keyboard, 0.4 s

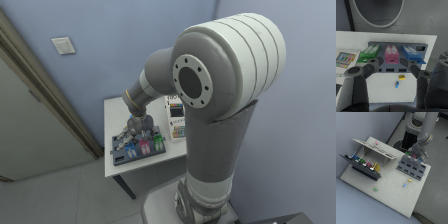R -125 641 378, -3 100 -2, -96 -4 -28, 44, tips 0 -35 176, 30 123 159, 0 32 179, -30 119 162. Base. Head -23 49. Camera 819, 0 75 66, 100 0 0

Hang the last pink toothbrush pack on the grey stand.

> x6 thumb 0 5 0 middle 0 -6 -1
